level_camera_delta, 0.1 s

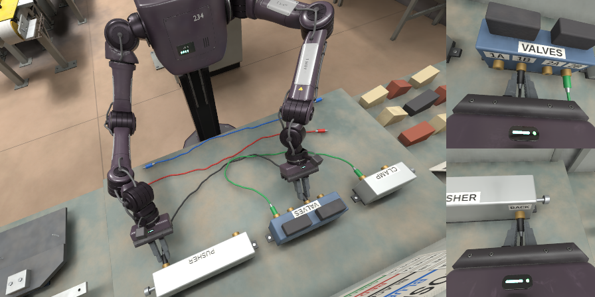R -260 723 89, 19 75 -64, -92 -9 -37, 14. L 192 725 268, 17 75 -64, -92 -10 -37, 15. Base. Camera 783, -9 84 54, 99 10 0

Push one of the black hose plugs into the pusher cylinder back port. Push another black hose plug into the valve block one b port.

R501500498500500500486 L505499488497499499485 B500500500
